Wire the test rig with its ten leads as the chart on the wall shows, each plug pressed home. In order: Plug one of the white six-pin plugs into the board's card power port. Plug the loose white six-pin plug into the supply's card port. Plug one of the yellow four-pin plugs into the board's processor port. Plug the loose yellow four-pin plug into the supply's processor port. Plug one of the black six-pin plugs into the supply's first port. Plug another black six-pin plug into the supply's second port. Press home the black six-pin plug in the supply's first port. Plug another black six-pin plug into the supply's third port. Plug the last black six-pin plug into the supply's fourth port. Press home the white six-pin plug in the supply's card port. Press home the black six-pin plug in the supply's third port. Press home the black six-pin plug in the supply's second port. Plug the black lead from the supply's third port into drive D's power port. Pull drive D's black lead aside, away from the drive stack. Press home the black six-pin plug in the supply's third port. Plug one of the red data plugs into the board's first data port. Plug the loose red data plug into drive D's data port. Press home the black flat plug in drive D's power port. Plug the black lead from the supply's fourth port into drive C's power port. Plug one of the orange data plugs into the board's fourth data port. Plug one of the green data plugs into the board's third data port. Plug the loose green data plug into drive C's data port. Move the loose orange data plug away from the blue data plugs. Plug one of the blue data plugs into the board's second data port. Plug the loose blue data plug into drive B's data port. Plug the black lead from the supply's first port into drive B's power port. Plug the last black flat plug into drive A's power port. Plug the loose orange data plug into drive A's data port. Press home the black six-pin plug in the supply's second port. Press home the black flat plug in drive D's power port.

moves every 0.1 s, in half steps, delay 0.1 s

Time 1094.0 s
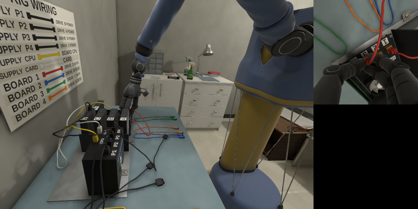C524 R464593424482597481456475414000t500491676i515513679m485506677e533421402

R496496501
R497496503
hold
hold
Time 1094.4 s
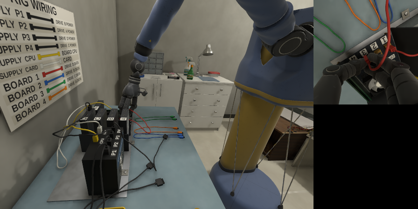C524 R463592424482597481456475414000t500491676i515513679m485506677e533421402

hold
R507488502t500503499i500496499
R510474502500498503500t500505498m500498500
R513444499500488503500t500506498
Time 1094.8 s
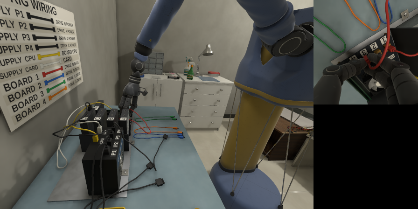C524 R463591424482596481456475414000t500491676i515513679m485506677e534420402

R514418495501478501500i500495498
R514402492501474501500i500494497m500498499
R511398492500470503500t500506497i500493497m500497499
R502398493500468503500t500507496i500492497m500496498
